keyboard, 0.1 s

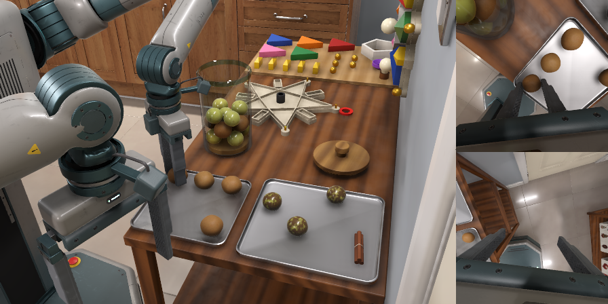R -160 470 401, 0 100 0, -67 0 -74, 128. L -147 605 811, 0 100 0, 50 0 -86, 45. Base. Camera 636, -3 56 83, 100 5 0

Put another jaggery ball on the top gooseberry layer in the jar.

L> x2
